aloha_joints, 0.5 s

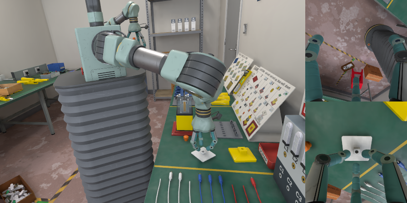R joints 73 66 -110 120 -137 75 -31, 348 -339 48, 0 0 -100, -33 -94 0, 29, tips 0 -23 147, 20 11 147, -20 11 146. L joints 149 82 -115 116 -136 158 -91, 304 450 433, 0 0 -100, 50 -87 0, 142, tips 0 82 147, 71 -41 147, -71 -41 147. Torso joints 433. Base. Camera -35 -911 532, 28 89 -37, 94 -33 -8
[2.608, 1.440, -2.013, 2.028, -2.373, 2.751, -1.590, 1.00, 0.000, 0.082, 0.147, 0.071, -0.041, 0.147, -0.071, -0.041, 0.147, 1.283, 1.157, -1.920, 2.094, -2.385, 1.314, -0.535, 0.21, 0.000, -0.023, 0.147, 0.020, 0.011, 0.147, -0.020, 0.011, 0.146, 0.433, 0.000, 0.000, 0.000]

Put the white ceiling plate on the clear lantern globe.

[2.608, 1.440, -2.014, 2.028, -2.374, 2.752, -1.590, 1.00, 0.000, 0.082, 0.147, 0.071, -0.041, 0.147, -0.071, -0.041, 0.147, 1.221, 1.129, -1.922, 2.043, -2.409, 1.255, -0.510, 0.21, 0.000, -0.023, 0.147, 0.020, 0.011, 0.146, -0.020, 0.012, 0.147, 0.433, 0.000, 0.000, 0.000]
